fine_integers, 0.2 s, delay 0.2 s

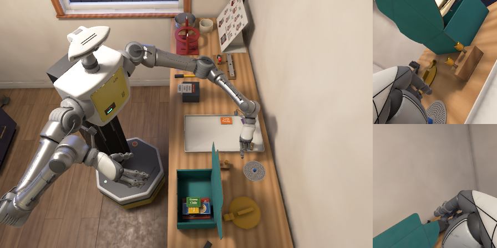R 493 -271 1332, 44 65 -62, 87 -47 14, 104, tips 9 -10 133, 25 112 135, 7 113 135, -11 113 131. L 785 227 928, 30 -19 -93, -12 97 -23, 74, tips 9 10 133, 16 -112 134, 7 -47 80, -11 -43 71. Base. Camera 841 -523 2194, -28 48 -83, 87 50 0
49254,-27082,133235,-21477,-13869,-11470,10370,876,-994,13308,2490,11223,13492,653,11267,13535,-1139,11306,13135,78511,22715,92778,-2185,28252,-3122,7356,874,1018,13296,1602,-11237,13411,665,-4678,7982,-1106,-4319,7120,0,0,0

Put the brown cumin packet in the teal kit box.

49245,-27048,133250,-21473,-13881,-11482,10370,877,-993,13308,2491,11221,13493,655,11266,13535,-1140,11305,13136,78443,22776,91796,-2205,28233,-3056,7394,845,1008,13295,1641,-11286,13433,666,-4679,7991,-1107,-4311,7120,-3,-2,0
